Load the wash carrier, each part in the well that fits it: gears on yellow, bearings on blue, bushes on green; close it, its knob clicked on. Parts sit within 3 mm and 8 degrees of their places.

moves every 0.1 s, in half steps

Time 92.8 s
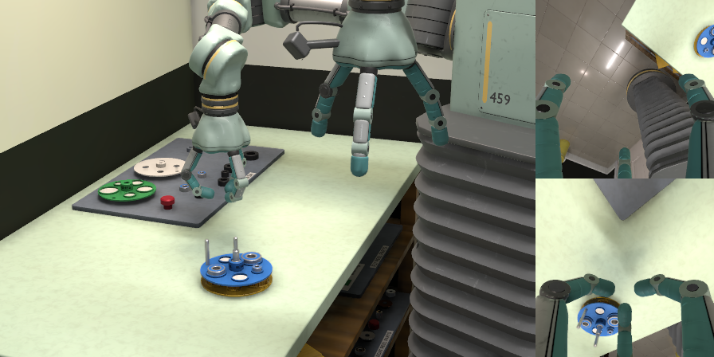C519 R476630602500600499600500506028t500478632i519511633m481511633e489558673 L526571494500600500430500572142t500582647i571459647m429459647e595520479

R446526643501532502500
R448526642501532502500
R448524642501532502500e572538576
R448524642503532501500e566538563
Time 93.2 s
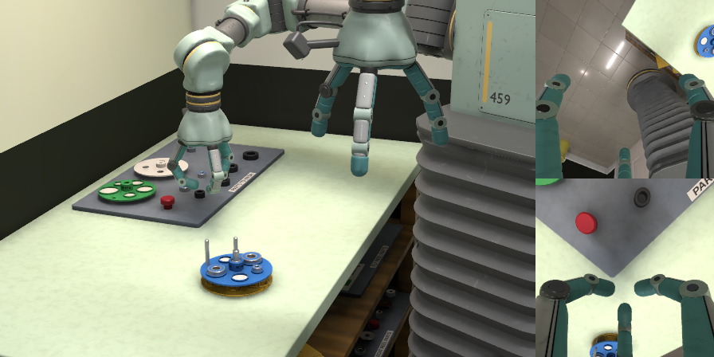C519 R467636627500600499599500486028t500478632i519511633m481511633e501565688 L526571494500600500430500572142t500582647i571459647m429459647e595520479

R448524642503530501500
R449526640502528499500
R453522630500526500500
R458518613500522500500
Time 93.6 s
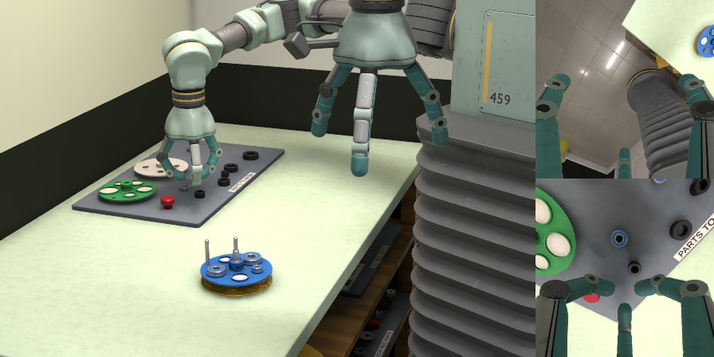C519 R458640649501600500596499471028t500478632i519511633m481511633e510570696 L526571494500600500430500572142t500582647i571459647m429459647e595520479

R469512586501516502500
R479508561501510502500
R489504534501506502500
R495500517
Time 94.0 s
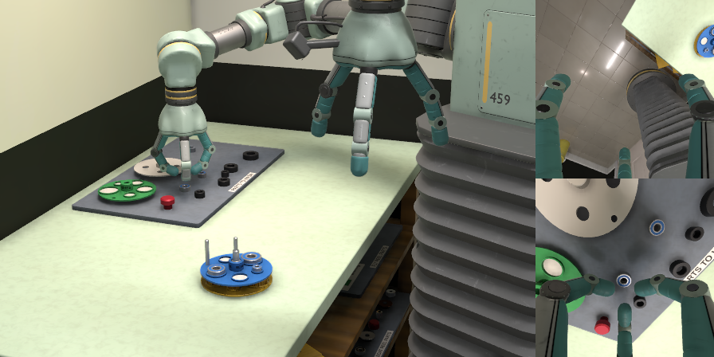C519 R454642660500600499593500464028t500478632i519511633m481511633e513570698 L526571494500600500430500572142t500582647i571459647m429459647e595520479

hold
hold
hold
R503502501e497504497
R502510499e494508494
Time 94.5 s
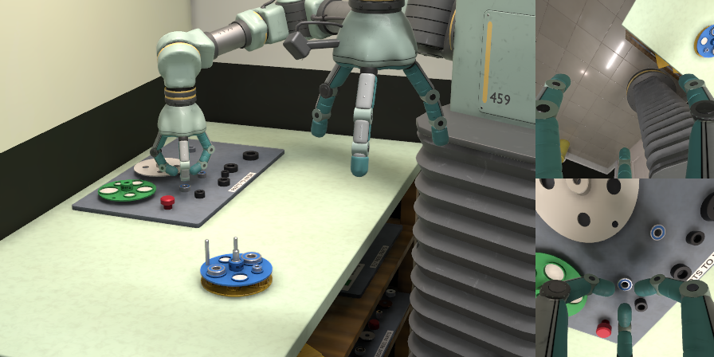C519 R454643661500600500593500463028t500478632i519511633m481511633e513570698 L526571494500600500430500572142t500582647i571459647m429459647e595520479

R502518499
R502522499
R504522501
R504518501t500504500i496498500m504498500
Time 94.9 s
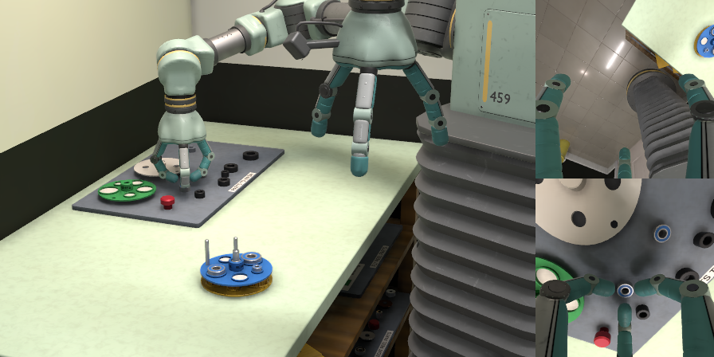C519 R454646661500600500593500463027t500478632i519511633m481511633e513571698 L526571494500600500430500572142t500582647i571459647m429459647e595520479

R504512499t500505500
R504506499t500505500i496498500m504498500
R502502499t500504500i495497500m504497500
Rt500503500
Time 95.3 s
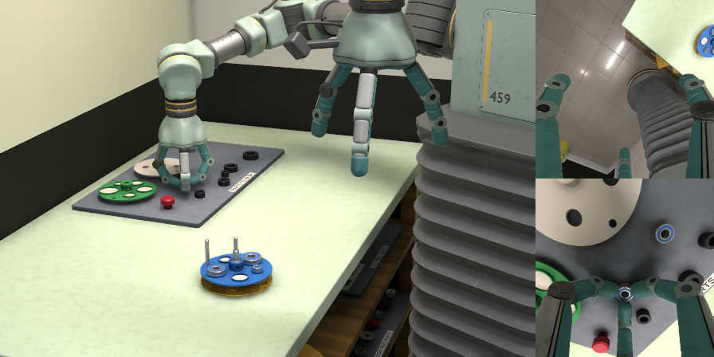C519 R454648661500600500593500463018t500484632i515508633m485508633e512572697 L526571494500600500430500572142t500582647i571459647m429459647e595520479

Rt500500499i498499499m502499499
R504496501t500502498i496498497m505498497
R506488498i496498496
R507478489
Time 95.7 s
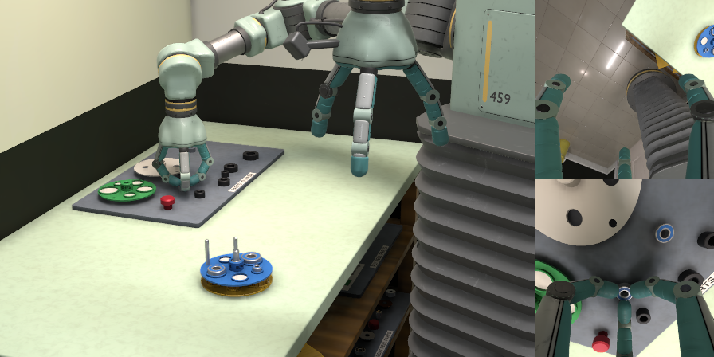C519 R454648661500600500593500463017t500483632i514508632m486508633e513572697 L526571494500600500430500572142t500582647i571459647m429459647e595520479

R514468463500498500500t500503498i495497496m506497496
R525464434500494500500i494497496
R533464403500490500500t500504497m507497495
R540466381500486500500i493497496
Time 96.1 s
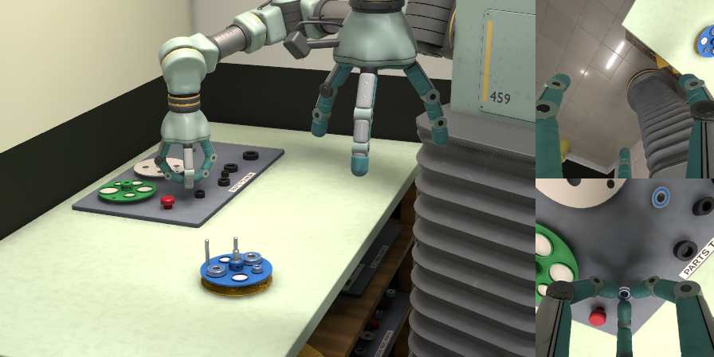C519 R457643651500600500594500466017t500483632i514508632m486508633e511570696 L526571494500600500430500572142t500582647i571459647m429459647e595520479

R542466370500484500500
R544466365500482500500
R546468364500482500500
R548468363500482500500
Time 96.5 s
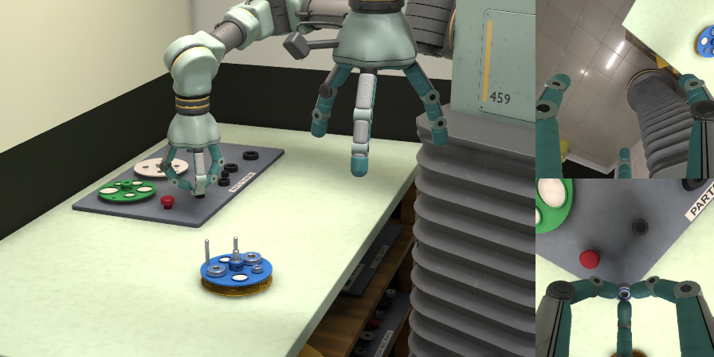C519 R463638630500600500597500475017t500484632i514508632m486508633e502566689 L526571494500600500430500572142t500582647i571459647m429459647e595520479

R548468363500482500500
R548468363500480500500
R548470363499480498500
R546470364499480498500
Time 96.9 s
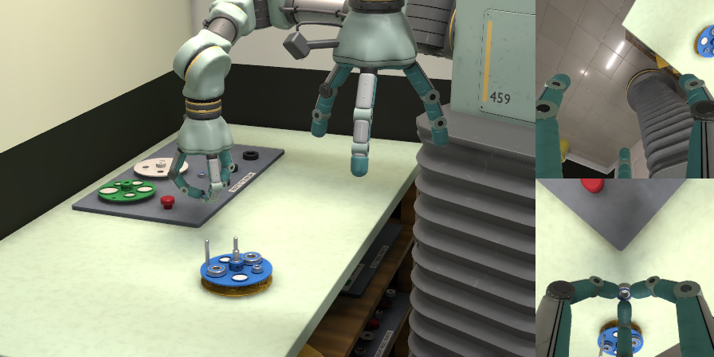C519 R469634608500600501599500485017t500484632i514508632m486508633e491560676 L526571494500600500430500572142t500582647i571459647m429459647e595520479

R546468362497480499500
R546468364498482501500e443460374
R548468363498482501500
R548470363500482500500
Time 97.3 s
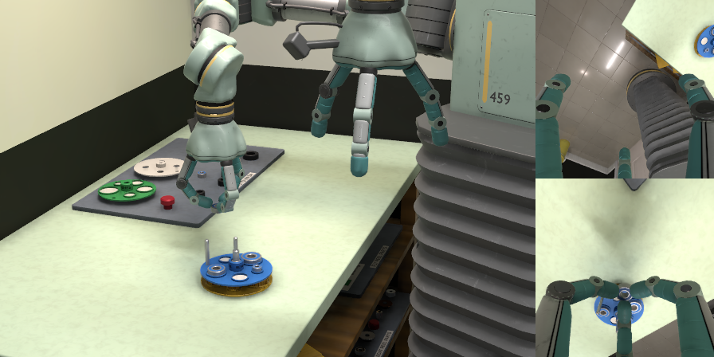C519 R476629586500600500600500495017t500484632i514508632m486508633e481554657 L526571494500600500430500572142t500582647i571459647m429459647e595520479

R548474363500482500500
R546482364500484500500
R542502374500486500500
R537526391
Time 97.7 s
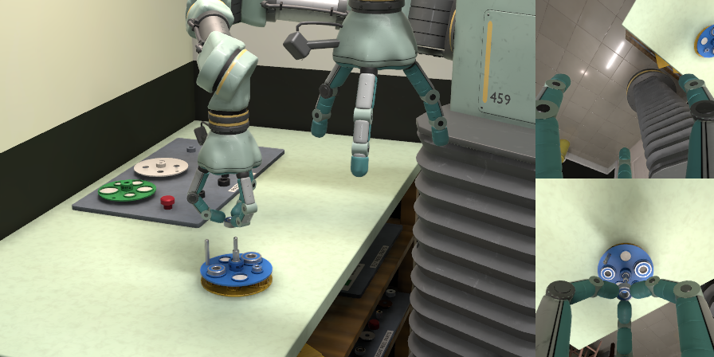C519 R482628566500600501600500504017t500484632i514508632m486508633e476550636 L526571494500600500430500572142t500582647i571459647m429459647e595520479

R528552424498494501500
R518568455
R510564481i494496496m508496494
R504550494
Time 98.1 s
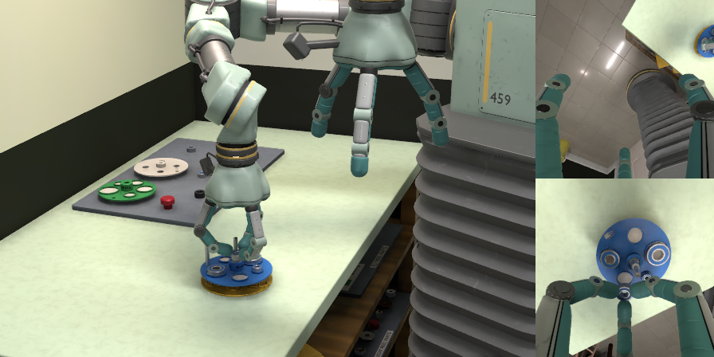C519 R484638558500600500600500506017t500483632i514507632m486508632e474555624 L526571494500600500430500572142t500582647i571459647m429459647e595520479

R504528499
hold
R502502499500500500500
hold
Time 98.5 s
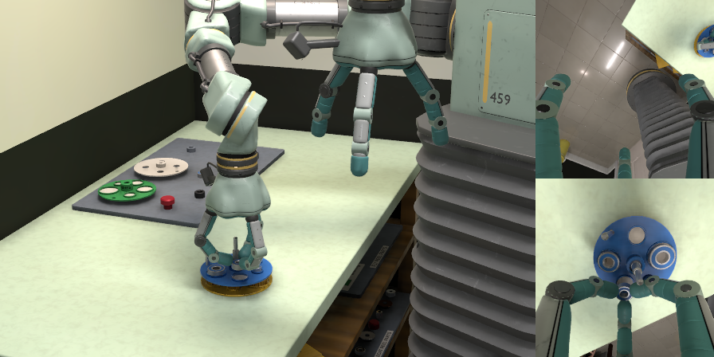C519 R484640558500600500600500506017t500483632i514507632m486508632e474558624 L526571494500600500430500572142t500582647i571459647m429459647e595520479

R503498501
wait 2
R503502501
R504508501
R504514501
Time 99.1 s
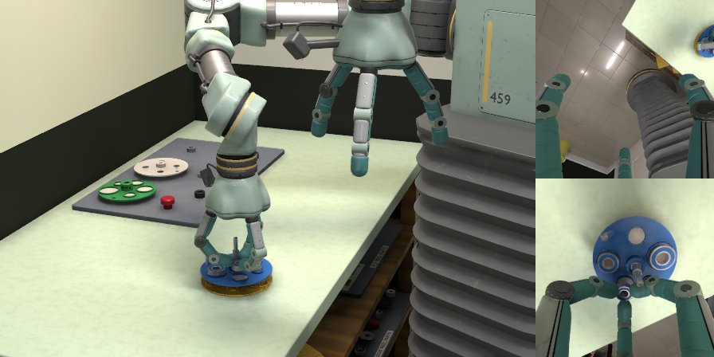C519 R484641558500600500600500506017t500483632i514507632m486508632e474558624 L526571494500600500430500572142t500582647i571459647m429459647e595520479

R504516501
R503514501e500504489
R502510499t500503498i495498497m505497496
R502508499t500501499i498499499m502499499
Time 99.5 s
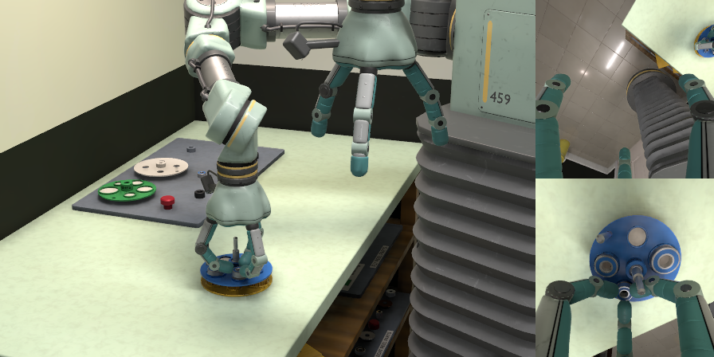C519 R484644558500600500600500506017t500483632i514507632m486508632e474559623 L526571494500600500430500572142t500582647i571459647m429459647e595520479

Rt500499500i501500500m499500500
R504502501t500498500i502501500m498501500
R504496501t500497500i503502500m497502500
R504486501t500498500
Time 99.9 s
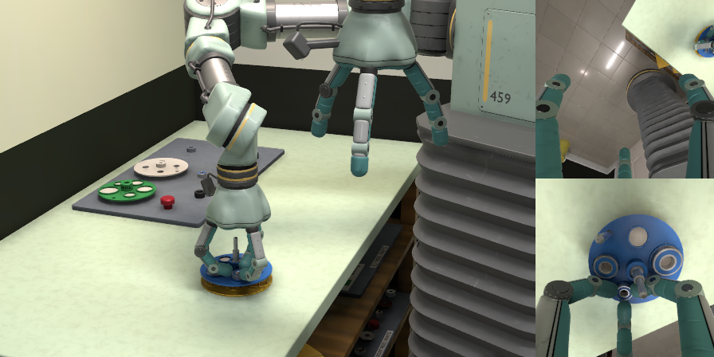C519 R484645558500600500600500506020t500481632i516508632m485508632e474559622 L526571494500600500430500572142t500582647i571459647m429459647e595520479

R503470501
R502444506i501501500
R499422515i500501500
R494418543500498500500
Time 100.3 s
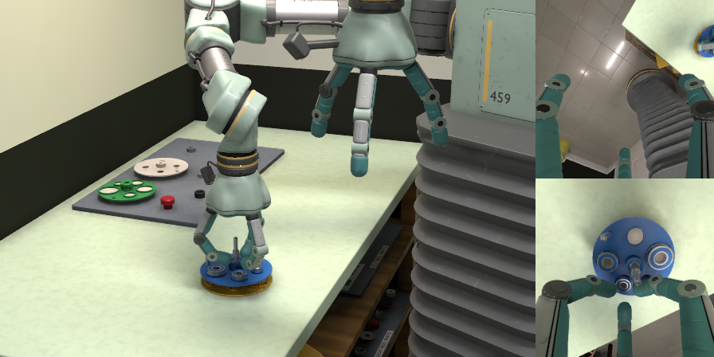C519 R484638558500600500600500506023t500480632i517509632m483509632e474556624 L526571494500600500430500572142t500582647i571459647m429459647e595520479

R487428575500496500500
R480452609500494500500
R475476630500490500500
R475496641500488500500
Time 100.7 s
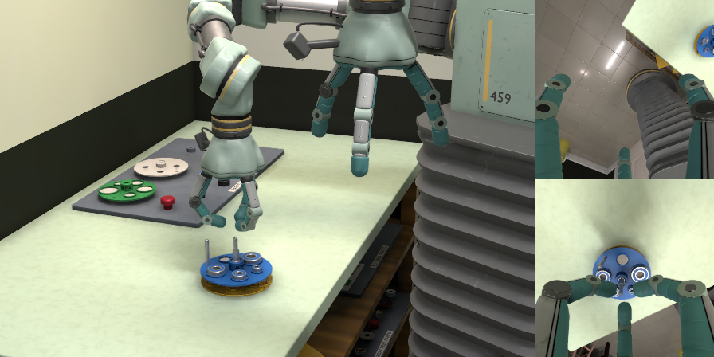C519 R481630572500600500600500509023t500480632i517510632m483509632e476552641 L526571494500600500430500572142t500582647i571459647m429459647e595520479

R473508644502486499500
R473512644502484499500
R473514644502484499500
R473514644500484500500
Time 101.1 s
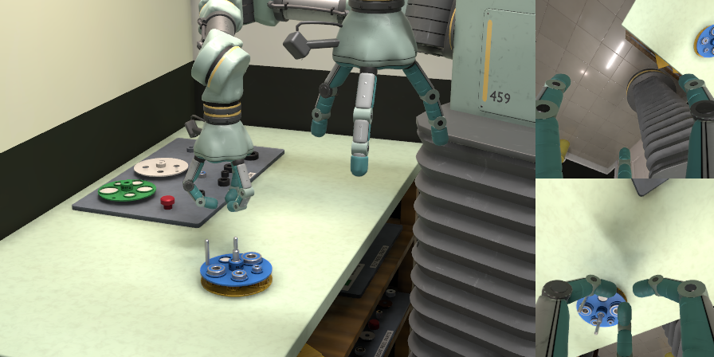C519 R478631592500600500599500516023t500480632i517510632m483509632e484555663 L526571494500600500430500572142t500582647i571459647m429459647e595520479

R474516646500482500500
R474516646501482502500
R474516646503482501500
R472516646503482501500
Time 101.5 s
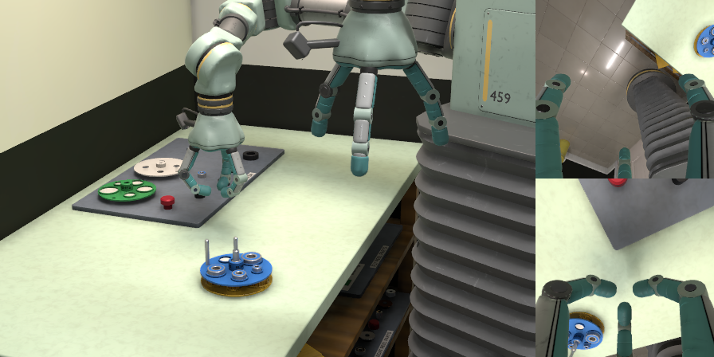C519 R473634618500600499597500526023t500480632i517510632m483509632e496562683 L526571494500600500430500572142t500582647i571459647m429459647e595520479

R472516644502482499500
R474516646500484500500e584538574
R472516646500484500500e584534567
R474514646501484502500e578528557
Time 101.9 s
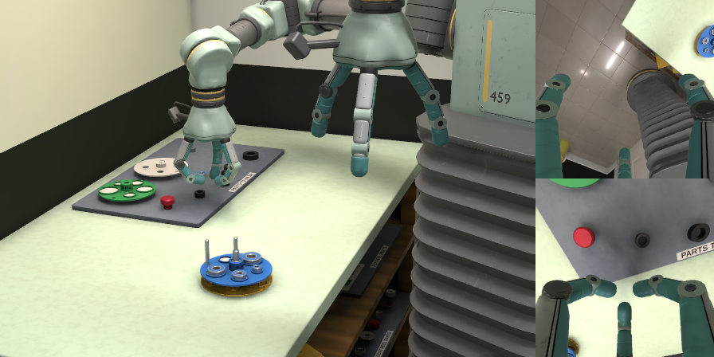C519 R468637640500600500594500534023t500480632i517510632m483509632e511568696 L526572494500600500430500572142t500582647i571459647m429459647e595520479

R472514646501482502500e568514546
R474514646503484501500e558508536
R473514642503484501500e549504529
R477512630501486502500e537504521
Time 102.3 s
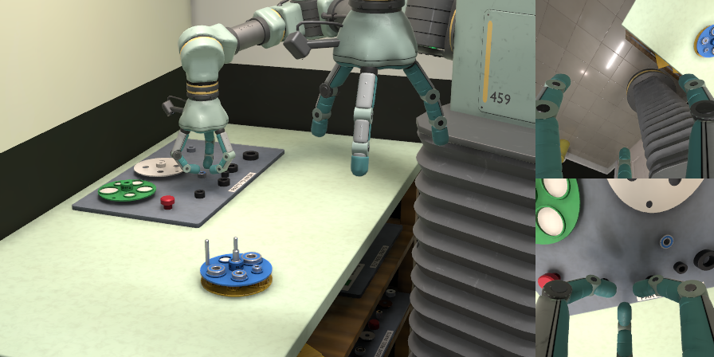C519 R465640660500600500591500541023t500480632i517510632m483509632e522571703 L526571494500600500430500572142t500582647i571459647m429459647e595520479

R479510612500488500500e526502514
R486508586500492500500e516496509
R491504558e506496504
R495502534e503500501
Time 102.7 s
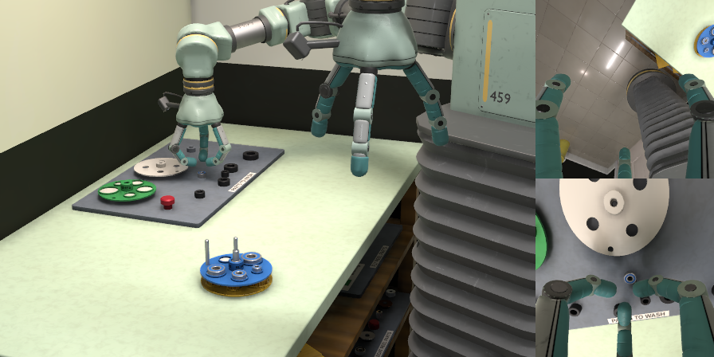C519 R461642677500600499588500547023t500480632i517510632m483509632e526571705 L526571494500600500430500572142t500582647i571459647m429459647e595520479

R499498515503498501500
hold
hold
hold
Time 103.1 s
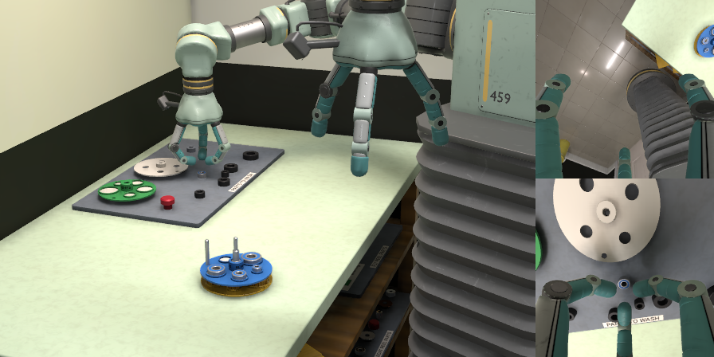C519 R461642680500600500588500548023t500480632i517510632m483509632e526571705 L526571494500600500430500572142t500582647i571459647m429459647e595520479

R502504499
R502510499
R502518499
R502522499
